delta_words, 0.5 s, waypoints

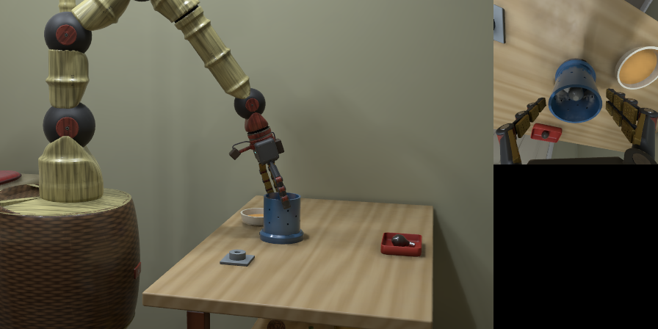R 95 421 1844, 31 95 5, -16 0 99, 122. Camera 1404, 0 17 99, 100 0 0

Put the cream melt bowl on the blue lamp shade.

R left 40 up 40 away 70 ccw 8 open 10
